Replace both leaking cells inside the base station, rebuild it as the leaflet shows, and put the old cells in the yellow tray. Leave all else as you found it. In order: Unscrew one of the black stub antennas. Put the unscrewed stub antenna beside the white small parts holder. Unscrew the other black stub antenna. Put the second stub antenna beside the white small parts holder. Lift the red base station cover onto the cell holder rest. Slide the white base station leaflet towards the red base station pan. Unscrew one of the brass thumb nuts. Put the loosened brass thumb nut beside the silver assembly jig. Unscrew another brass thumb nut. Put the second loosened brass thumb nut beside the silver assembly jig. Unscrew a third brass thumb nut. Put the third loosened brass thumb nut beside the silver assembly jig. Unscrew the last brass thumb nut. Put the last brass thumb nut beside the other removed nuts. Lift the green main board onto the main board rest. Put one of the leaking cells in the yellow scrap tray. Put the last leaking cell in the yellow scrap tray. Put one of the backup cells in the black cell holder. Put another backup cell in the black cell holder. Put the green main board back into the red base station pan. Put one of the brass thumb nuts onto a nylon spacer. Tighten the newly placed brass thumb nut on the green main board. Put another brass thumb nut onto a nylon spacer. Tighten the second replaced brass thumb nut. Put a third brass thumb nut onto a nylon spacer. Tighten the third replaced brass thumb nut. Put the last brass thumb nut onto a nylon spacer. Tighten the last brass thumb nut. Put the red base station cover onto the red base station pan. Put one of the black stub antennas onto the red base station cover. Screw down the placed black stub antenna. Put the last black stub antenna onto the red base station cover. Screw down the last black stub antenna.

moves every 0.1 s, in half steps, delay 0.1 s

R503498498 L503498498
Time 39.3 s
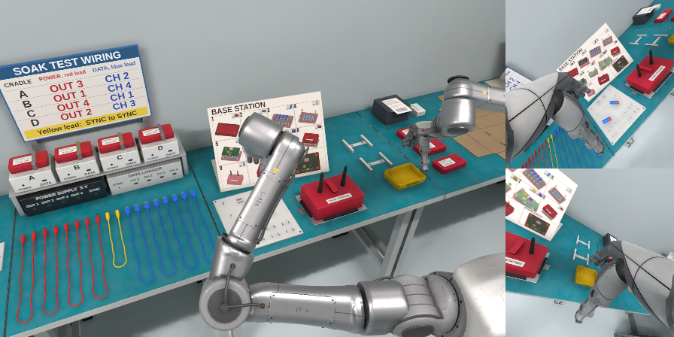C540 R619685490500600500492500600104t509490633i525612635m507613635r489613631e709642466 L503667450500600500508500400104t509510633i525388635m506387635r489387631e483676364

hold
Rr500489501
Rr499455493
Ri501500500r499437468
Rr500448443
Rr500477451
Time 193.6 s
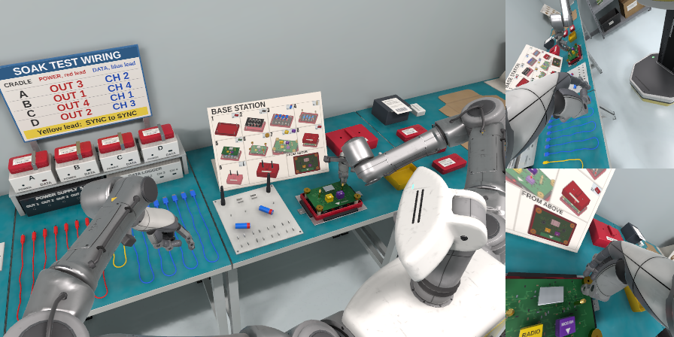C540 R576731516501600499499501600015t516534634i525565635m507566635r489545561e659645472 L443686401488599492420486441000t527415602i531381631m506456570r489459563e432621307

R503498500500396503500t501516496
R503498500500398503500t501516496
R502500499500404503500t501516496e513470485
R500500500500420503500t501516495
R500498500500440503500t500516495
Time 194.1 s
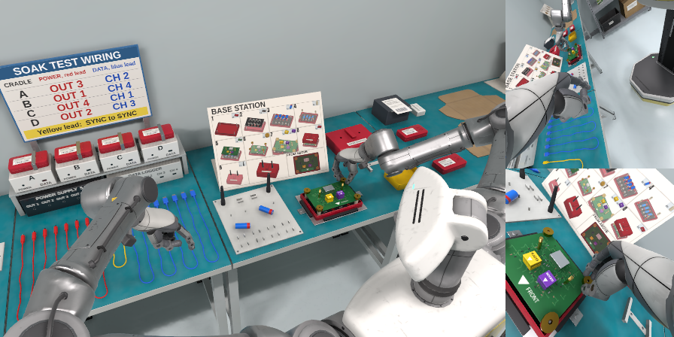C540 R576731516502600500426502568015t516535635i525565635m507566635r489547560e667640466 L443686401488599492420486441000t527415602i531381631m506456570r489459563e432621307

R501498502500454503500t500516495
R501498504501458502500t500516495e467474510
R501500504500456500500t500516495e484510512
R500500500500446500500t500516495
R499498498499436498500t500516495m500495498
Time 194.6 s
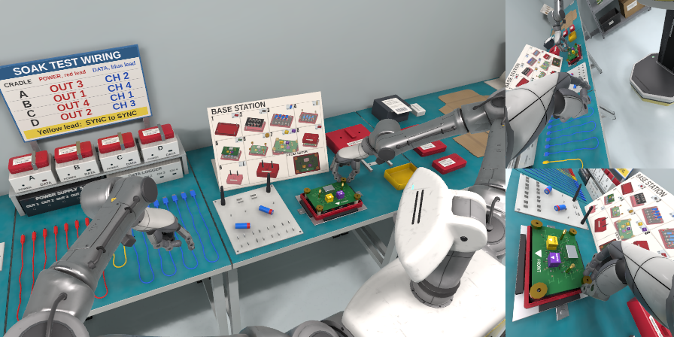C540 R576731516501600500403500524014t516535635i525566635m507564635r489547560e662636468 L443686401488599492420486441000t527415602i531381631m506456570r489459563e432621307

R499498498497428500500t500515495i499493498
R498498497498416501500t500515495
R498498497498408501500t500515495e443550537
R499498496498418501500t500515495
R498498497497438500500t500515495
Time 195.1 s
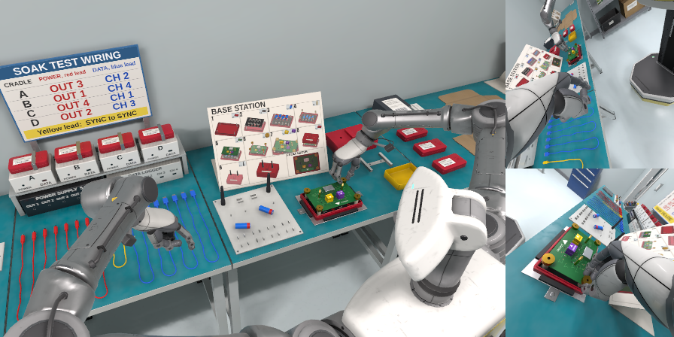C540 R576731516500600501408501461014t516535634i525567635m507565635r489547560e656646473 L443686401488599492420486441000t527415602i531381631m506456570r489459563e432621307

R499498496497464500500t500515495
Rt499515495
Rt499515495
Rt499511497i500495499m499497499
Rt499508498i500496499m500498499
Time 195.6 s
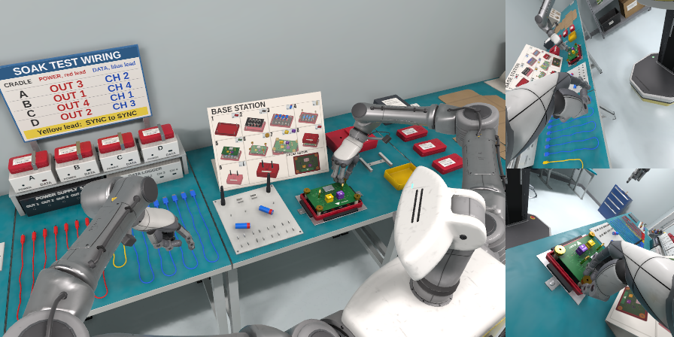C540 R576731516500600500423499436014t516535634i526567635m507565635r489547560e650650477 L443686401488599492420486441000t527415602i531381631m506456570r489459563e432621307

Rt500502500i500499500m500499500
R500498497502504499500t500500499i499500500m501500500
R502498499502510499500t500500499i499501500m500501500
R502498499500524500500i500501500e511490494
R502498499500560500500t500499500i500502500m500502500
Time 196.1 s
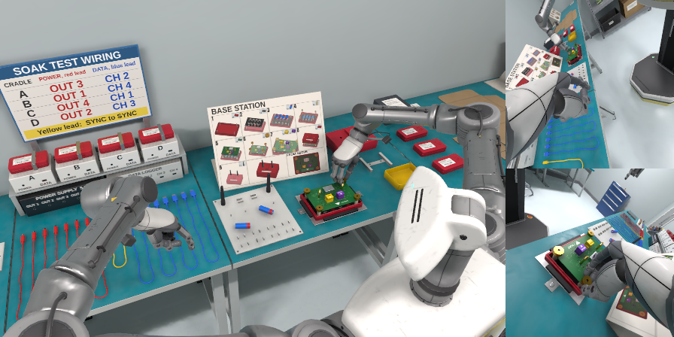C540 R576731516500600500418500443018t516533634i525568635m507566635r489547560e651649476 L443686401488599492420486441000t527415602i531381631m506456570r489459563e432621307

R502498499502592499500t500497500i500504500m500504500e555460470
R503498498501594502500t499497500
R503498498502582503500i500503500
R502498499501572502500m500502500r500498505e512450480
R499498498501562502500r500497506
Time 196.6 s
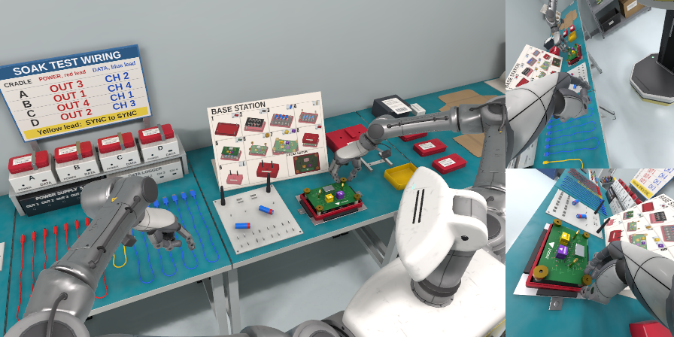C540 R576731517501600499401501514025t515530634i525572635m507570635r489546561e661638469 L443686401488599492420486441000t527415602i531381631m506456570r489459563e432621307

R499496498503552500500i500500501r500498506e500468490
R498496494501546502500i500499500r500499504
R499498493501544502500i500499500r500499504
R502500496501548502500
R503502498503566500500r500500502
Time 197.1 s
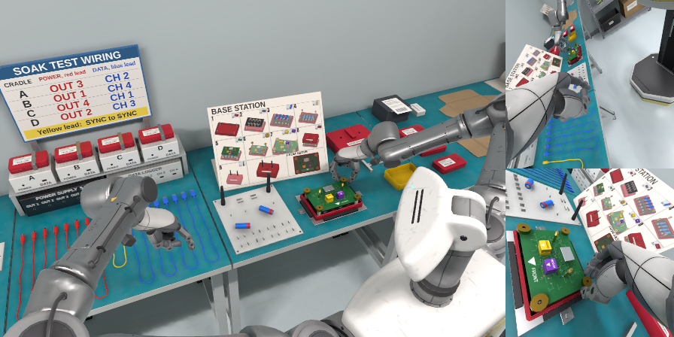C540 R576731516501600499417502555025t515530634i525571635m507571635r489543570e665637466 L443686401488599492420486441000t527415602i531381631m506456570r489459563e432621307

R500500500501586502500
R500496500502602503500r500500501e479528519
R499496498503610500500
R497498500502614499500r500500501
R499500498502614499500
